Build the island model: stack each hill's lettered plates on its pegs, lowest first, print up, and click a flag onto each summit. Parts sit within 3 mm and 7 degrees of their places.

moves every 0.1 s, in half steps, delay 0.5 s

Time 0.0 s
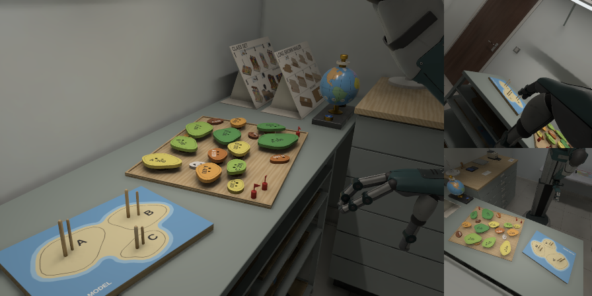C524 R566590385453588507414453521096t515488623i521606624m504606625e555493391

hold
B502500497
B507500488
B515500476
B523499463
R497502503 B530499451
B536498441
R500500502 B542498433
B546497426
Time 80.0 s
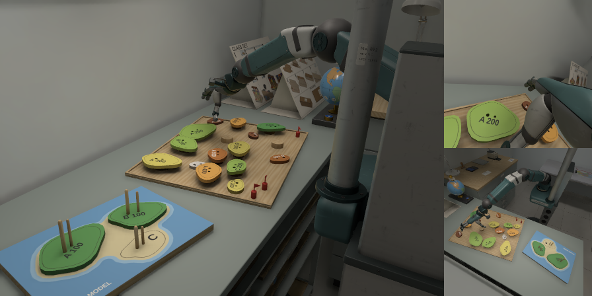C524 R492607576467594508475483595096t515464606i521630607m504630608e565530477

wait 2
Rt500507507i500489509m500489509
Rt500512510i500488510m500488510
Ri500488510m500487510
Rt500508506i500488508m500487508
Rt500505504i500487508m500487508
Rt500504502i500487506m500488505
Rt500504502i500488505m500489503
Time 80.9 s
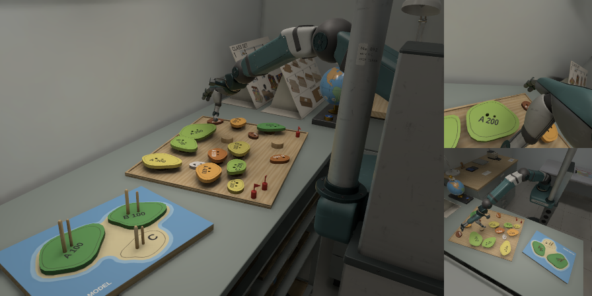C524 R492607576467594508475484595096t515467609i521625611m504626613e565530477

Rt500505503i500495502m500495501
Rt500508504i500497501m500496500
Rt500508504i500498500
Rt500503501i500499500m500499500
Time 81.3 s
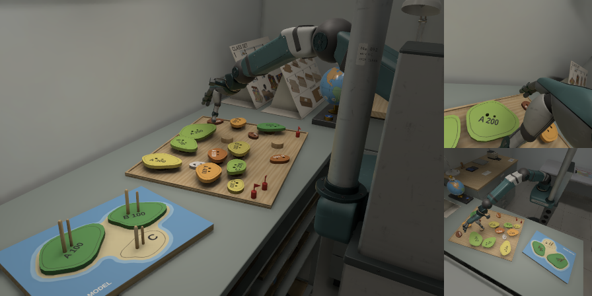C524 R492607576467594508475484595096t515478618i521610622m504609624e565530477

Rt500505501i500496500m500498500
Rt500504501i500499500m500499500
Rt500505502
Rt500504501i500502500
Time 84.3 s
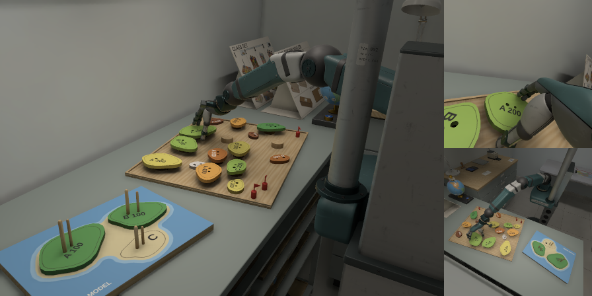C524 R484623575465594508472482594091t515494624i521600626m505600625e560544479

R503450495
R501434498
R500428500
R500436500500498498500
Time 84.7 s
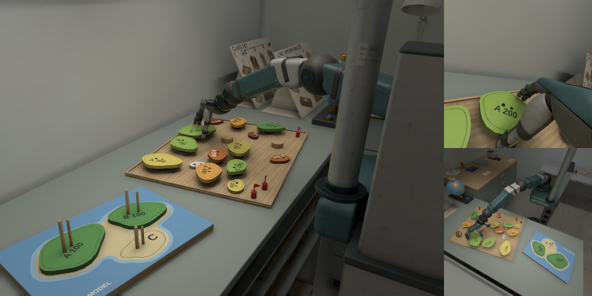C524 R485624578466594507473483595092t515494624i521600626m504600626e561550480

R500460500
R500484500
hold
hold
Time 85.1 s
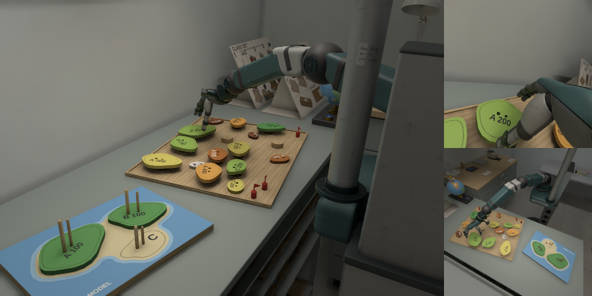C524 R485613578466594507474483595091t515494624i521600626m504600626e562543479

hold
hold
hold
hold
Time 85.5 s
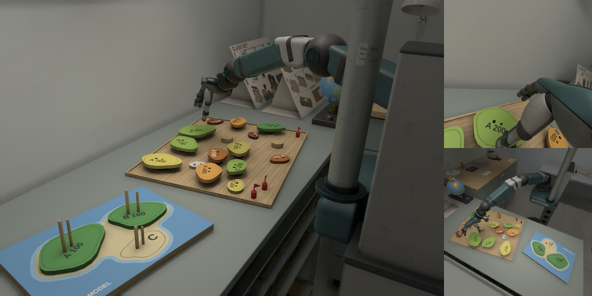C524 R485607578467594507473483595091t515494624i521600626m504600626e562538478

hold
R492498475499502506500t500496499i500504499m500505499
R482494447499504515500t500486495i500516493m500517494
R470490417499506523500t500484493
R465490401498506527500i500511494
R463490392497506531500
R459490386495504532500
R460490388493502530500
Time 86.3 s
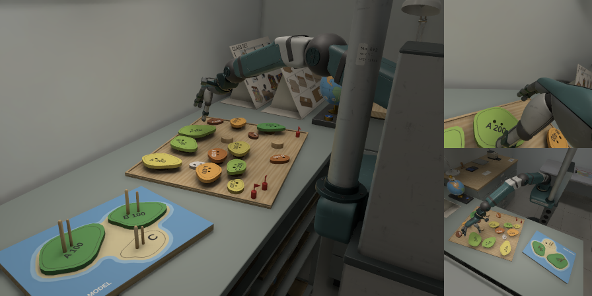C524 R485607577465594507474483595093t515493624i521601626m504601626e562536477

R460492398492502528500
R467494419493500524500
R476496440494500518500
R486498464
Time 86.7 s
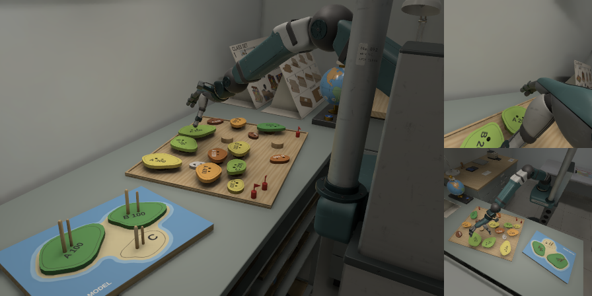C524 R478604558449585508481480596096t515478618i521616619m504617620e561520469

R492498485499500504500
R497500497
hold
hold
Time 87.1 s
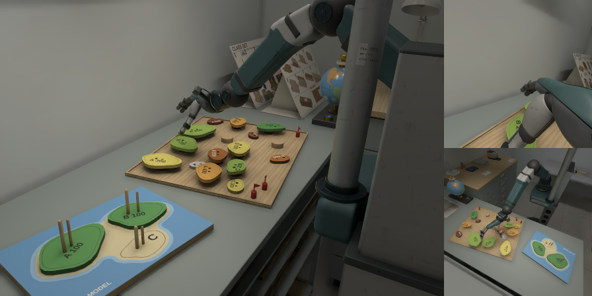C524 R470602538433574505487481597096t515478617i521616618m504617620e559513461

hold
B503500500
B513500500
B528500501
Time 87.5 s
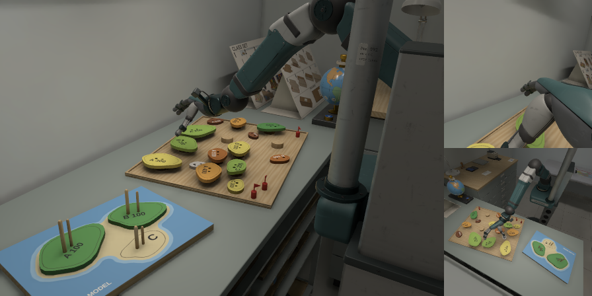C524 R469602533429571504487482597096t515477617i521616618m504617620e558512459

B542500502
B553500502
B560500502
B564500502
B565500502
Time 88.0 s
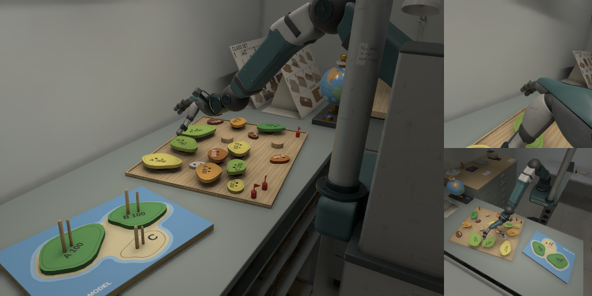C524 R469602535429571504487481597096t515477617i521616618m504617620e559512461

B561500501
B554500501
B542500501
B529500500
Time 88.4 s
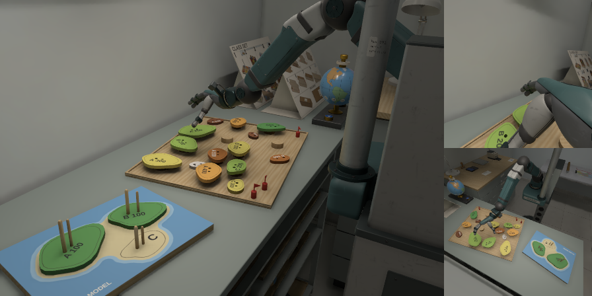C524 R481602555429571504487482597096t515477617i521616618m504617620e569512478

B514500500
hold
hold
hold
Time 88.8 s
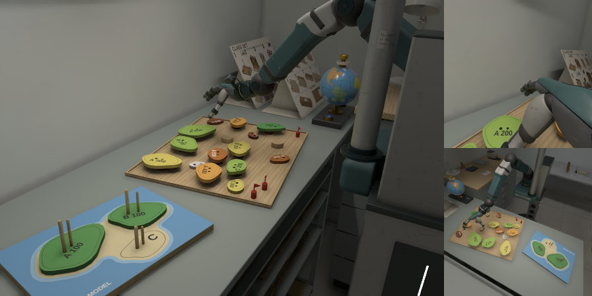C524 R492602576429571504487482597096t515477617i521616618m504617620e581512500

hold
hold
hold
hold
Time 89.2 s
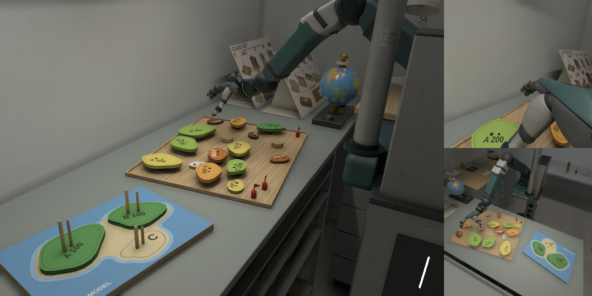C524 R494602580429571504487482597096t515477617i521616618m504617620e584512507

hold
hold
hold
hold
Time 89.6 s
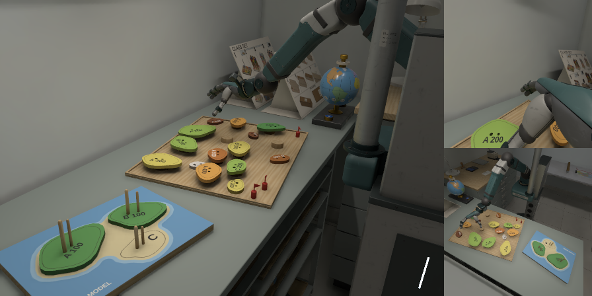C524 R495602580429571504487482597096t515477617i521616618m504617620e584512507

hold
R478514495500498500500m500500499
R453530490500494500500
R431544487500492500500
R427550484500490500500
R442552487
R463552492500496502500
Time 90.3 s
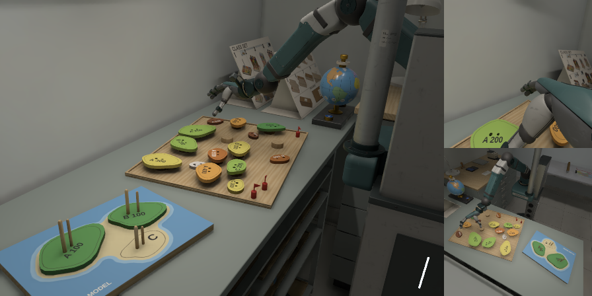C524 R495602580429571504487482597096t515477617i521616618m504617620e584512507

R483552496500498502500
R493550497
R498548500
R500544502
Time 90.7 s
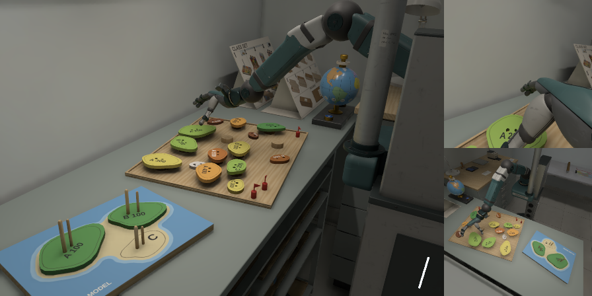C524 R481611577429571500481482596096t515477617i521616618m504617619e578522507

R502530500
hold
hold
hold
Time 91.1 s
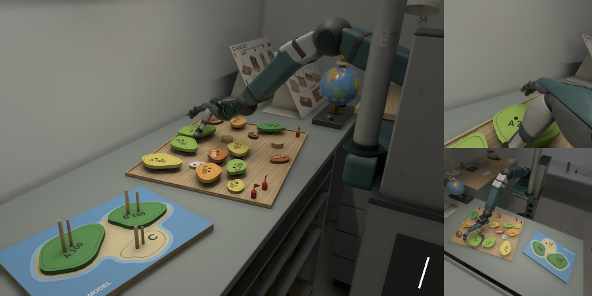C524 R477621576429570499480482596096t515477617i521616618m504617619e573532509

hold
Rt500508505i500488506m500488506
Rt500511506
Ri500489506m500489505
Rt500508503m500497502
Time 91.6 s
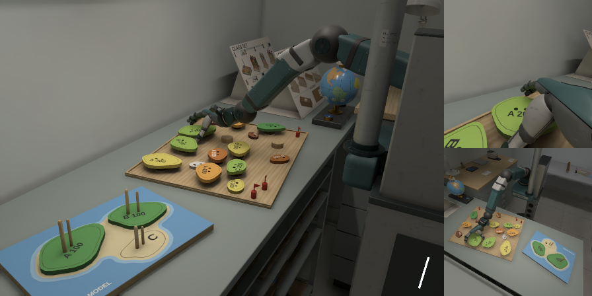C524 R478626576429570499480481596096t515477617i521616618m504617619e572536510

Rt500501500i500498501m500502500
Ri500497501
Rt500501500i500497501m500498500
Rt500507502i500495501m500496500
Rt500512503i500492502m500495501
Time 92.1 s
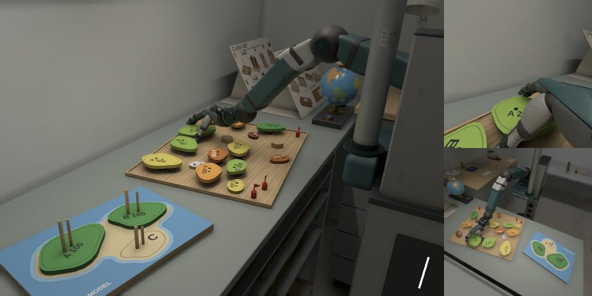C524 R478626576429570499480481596096t515486622i521605624m504606624e572536510

hold
Rt500512503i500492500m501491501
Rm501488501
Ri499497499
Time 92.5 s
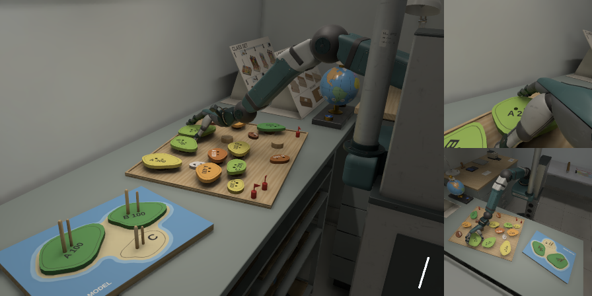C524 R478626577429570499480481596096t515488622i521602625m504608625e572536510

Rt499510502i499501500m501489501
Rt499508502i499503500m501491501
Rt498505501
R500486500t498508501i500499500m500489501
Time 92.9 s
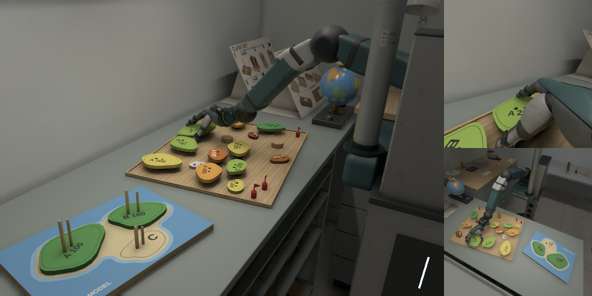C524 R478626576429570499480481596093t515494624i521595627m503608625e572536510

R500462500t498509502m500488501
R495444489500498500500t499509502m501487501
R488442468500496500500
R476450440500490500500m501490501
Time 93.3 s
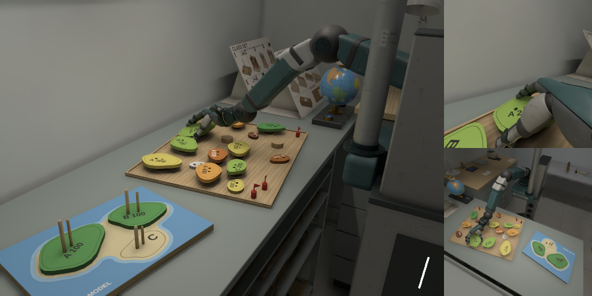C524 R478626576429570499480481596091t516494625i521593626m504608625e572536510

R464462408500486498500
R455468385500482498500
R450470374500480500500
R450470372500480500500
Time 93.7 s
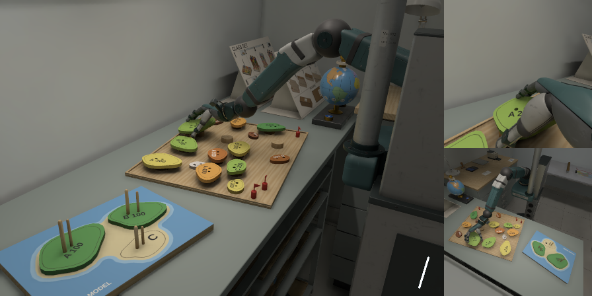C524 R477620576429570499480481596093t515493624i521593626m503608625e573531508

R449470370500480500500
R450468372500480500500
R451470376500480500500
R456474391500482500500
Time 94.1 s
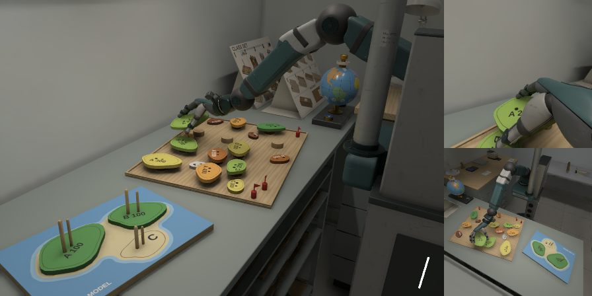C524 R471612559430571492471482594094t515492624i521593626m503609624e572522501

R466480414500486500500
R478486441500490500500
R489492472
Rt501510502i499500500m501488502
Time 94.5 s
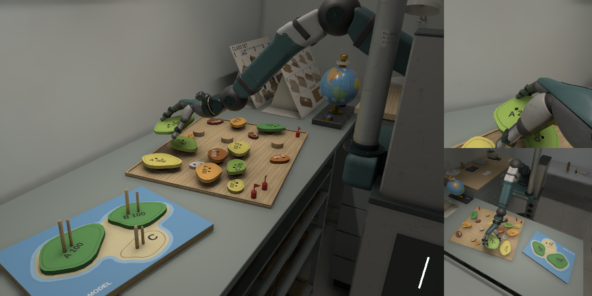C524 R462606533431571482458481589094t515492624i521593626m503609624e570516490

hold
hold
Rt500508502m501486502
hold
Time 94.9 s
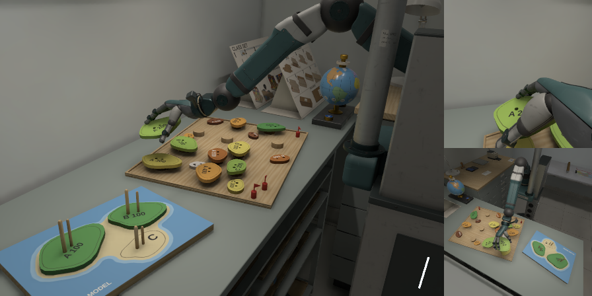C524 R455601515434571476449481584094t515492624i521593626m503609624e568513482

hold
R500500498t499508501i500497500m501488501
hold
hold
hold
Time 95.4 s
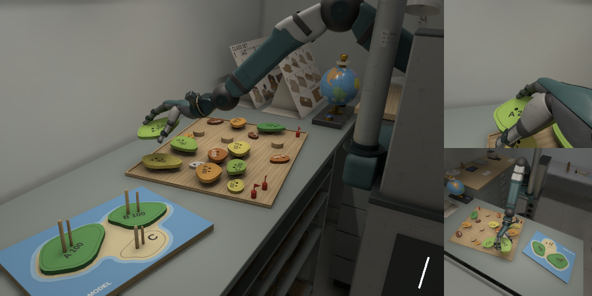C524 R454601514434571475449481584092t516494625i521593626m503608625e568513482

Rt499509502 B499500502
B494500511
B485500528
R499498496 B474499546
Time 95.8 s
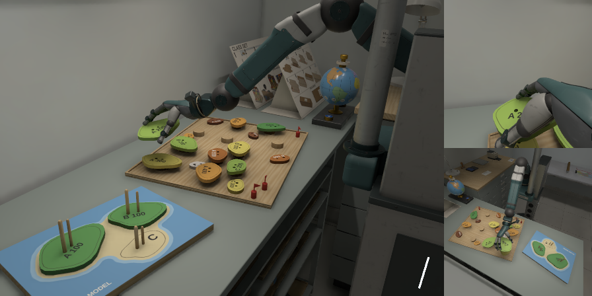C524 R454601514434571475449481584091t516492624i521591626m504606625e568513482

R499500494 B466498560
R499500496 B463498564
B465498560
B472499550
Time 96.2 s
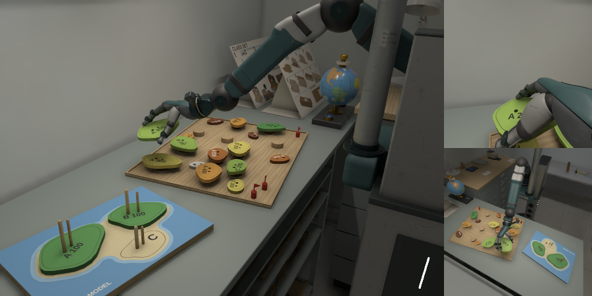C524 R453601512434571474448481583091t515492624i521590626m504606625e567513481

B481499534
R503498503 B492500517
R503498505 B498500515
B501500529
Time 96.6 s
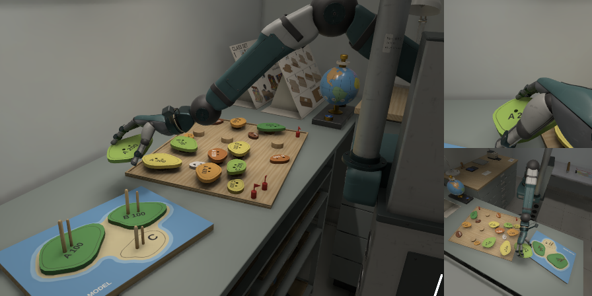C524 R441601478438571466437481576091t515492624i521590626m504606625e557513460

B501500547
R499500494 B500500557
B500500556
B500500545
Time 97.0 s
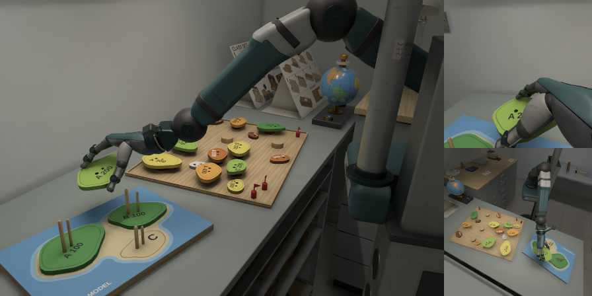C524 R434601445443571459428481567091t515492624i521590626m504606625e552513444

B500500526
hold
R501498504
hold
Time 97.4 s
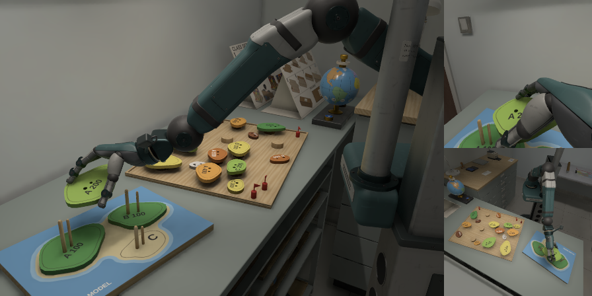C524 R433601424448571452421481559091t515492624i521590626m504606625e550513437

hold
hold
hold
hold
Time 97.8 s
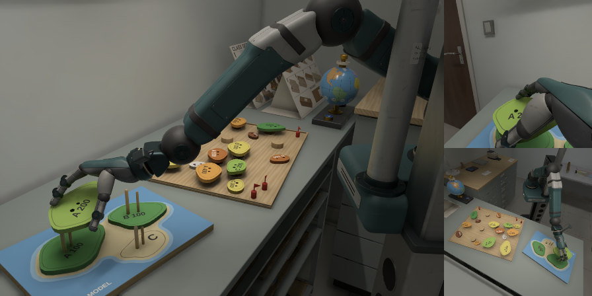C524 R434601408452571448416481552091t515492624i521590626m504606625e549513431

hold
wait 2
R482504502486508503500
R464508502473514506500
R464516502473514506500
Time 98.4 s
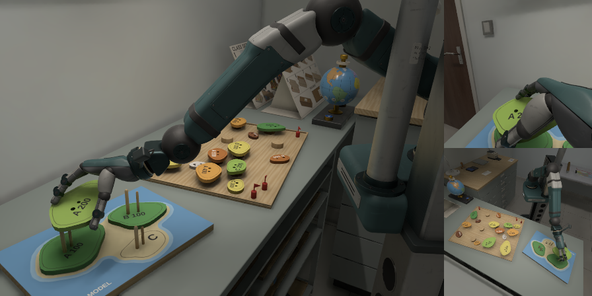C524 R434601409452571448417481552091t515492624i521590626m504606625e549513431

R478520501482508504500
R490520500492504502500
R496520501
R500514502
R502506501500500502500
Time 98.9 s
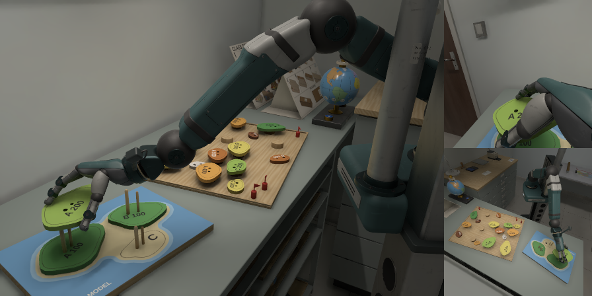C524 R429602409447563443420486559091t515492624i521590626m504606625e547517431

hold
hold
R500506500
R500514500
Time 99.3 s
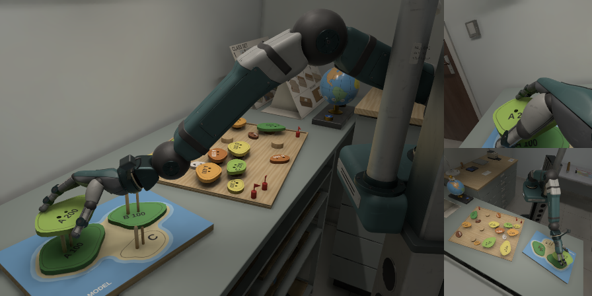C524 R426606408445559441422489561091t515492624i521590626m504606625e545522431

R500522500
R500528500
R502538500
R502548501
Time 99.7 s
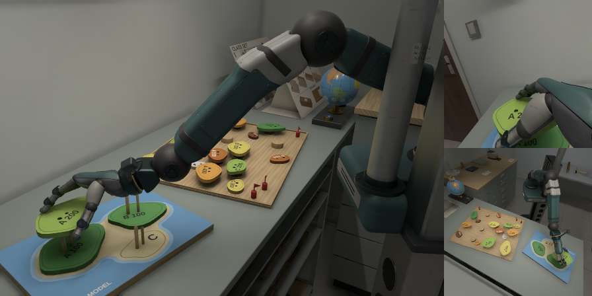C524 R427607409445559441422488561091t515492624i521590626m504606625e544523431

R500548502
R500542502
R500526500
hold
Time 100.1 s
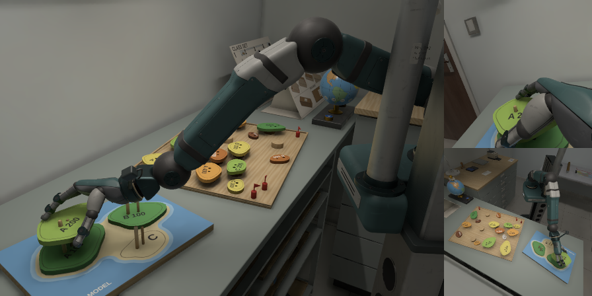C524 R427612408445559441422488561091t515492624i521590626m504606625e543526431

hold
hold
hold
Rt500507502m501492501
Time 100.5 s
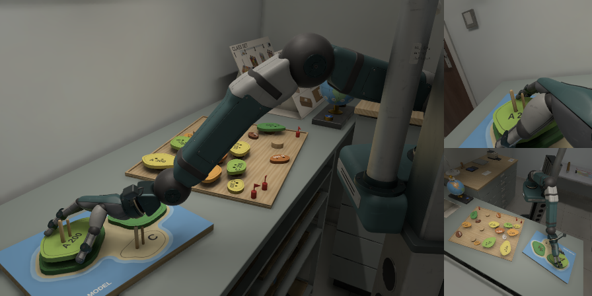C524 R427621409445559441422488561091t515492624i521590626m504606625e540532430

Rt500502500m500497500
Rt500499500i500501500m500501500
Rt500498499i500504500m500503499
Rt500496499i500506501m500505498
Rt500488494i500520494m500514491
Ri500519493m501509494
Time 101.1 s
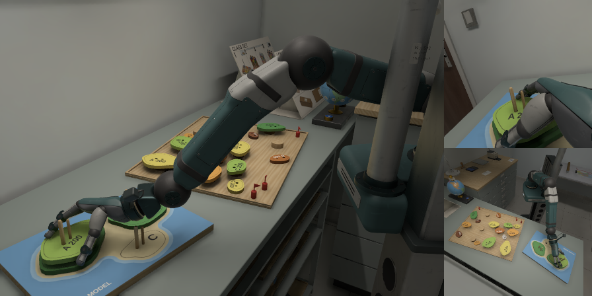C524 R427622409445559441422488561092t515491624i521590626m504606625e540533430

Rm501503498
Rt501497498
Rt501500500i500502499
Rt500499500i500501499
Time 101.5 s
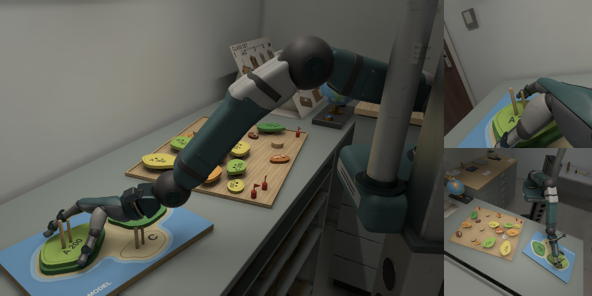C524 R426621409445559441422488561096t515488623i521596627m503610624e540533430

Rt500501500
R502494500
R502468500t500501500
R500438502
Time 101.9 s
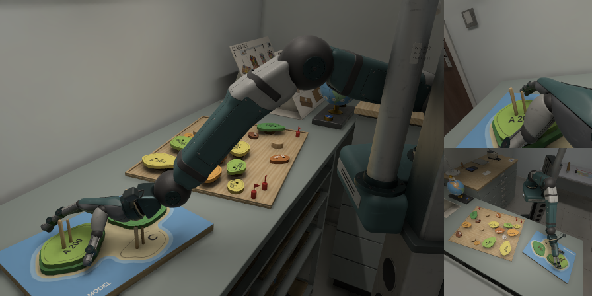C524 R427621409445559441422488561096t515478618i521613620m504616620e540533430

R502416508
R505412523504502499500
R512434561514504497500
R519466600521504495500
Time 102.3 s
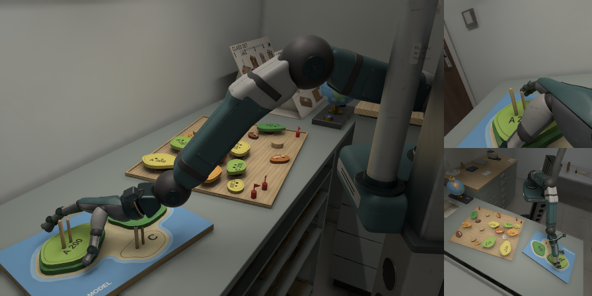C524 R427621409445559441422488561096t516479618i521614619m504615620e540533430

R523490624527506494500
R522496630527506494500
R522496630527506494500
R525496634527506492500
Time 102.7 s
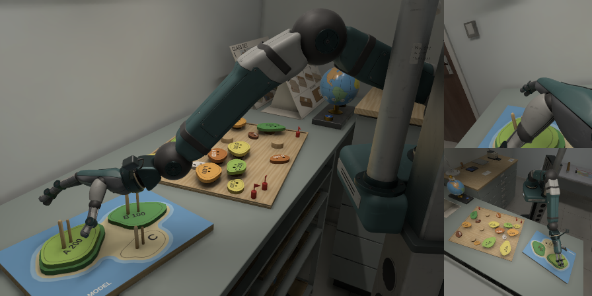C524 R427605412444560443422487562096t515479618i521614619m504615620e545522432

R527498633526506490500
R531498633526506490500
R536496629526504490500
R546498627528504487500
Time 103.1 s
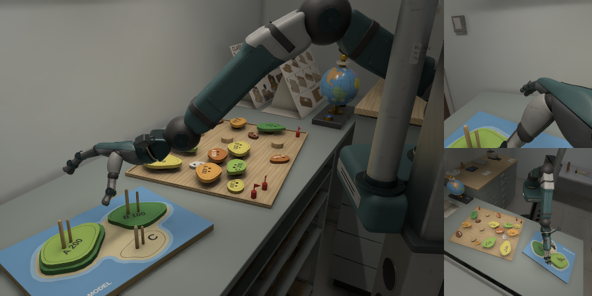C524 R431602437445572457424478562096t515479618i521614619m504615620e548514440

R556496625525504486500
R561496623525504486500
R565498620525504486500
R564498619525504484500
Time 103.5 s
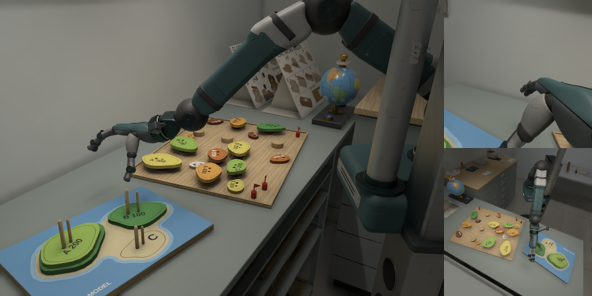C524 R437602464448581474425471560096t515479618i521614619m504615620e551511450

R562498615523504482500
R558496608521504483500
R547498590516502488500
R536500568512502491500
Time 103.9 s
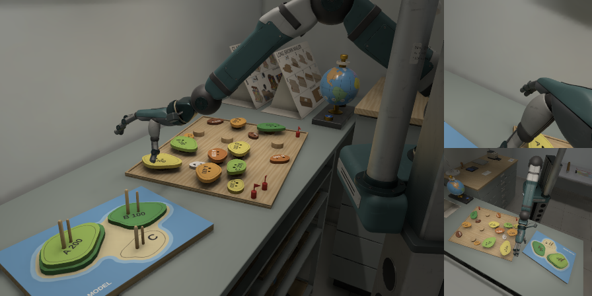C524 R446602487454588489424468557096t515479618i521614619m504615620e556507459

R521500538507500494500
hold
hold
hold
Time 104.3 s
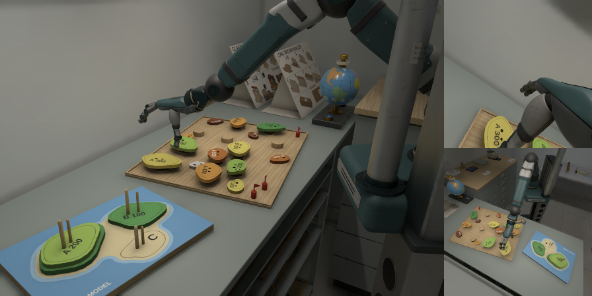C524 R460602512465594506422468553096t515479618i521614619m504615620e562504467

Rt505503501i500502499
Rt529521505i502510495m500506499
Rt556553496i503517490m500517496
Rt557583476i504520486m500527490
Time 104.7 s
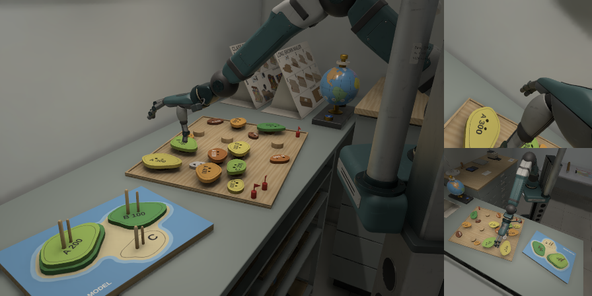C524 R463602519468594510421468552096t515479618i521614619m504615620e564504470

Rt523597457i504519484m500530484
R500500500500500500500t489577460m500521486
Ri502507493
Rt489513493i499498502m500501498
Rt493496505i493477519m499477516
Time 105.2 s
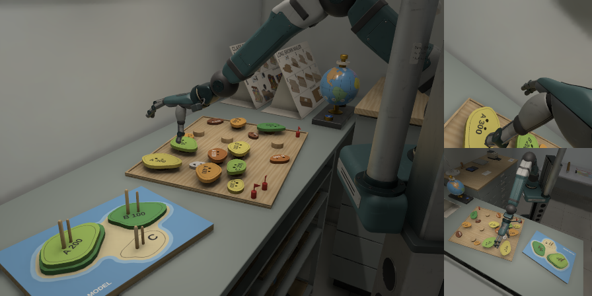C524 R463602519468594510421468552096t545498623i523623614m504622619e564504470

Rt490480512i490445530m499430521
Rt479467512i493419522m501400489
Rt469457501i497429508m503418459
Rt471464493m502460456
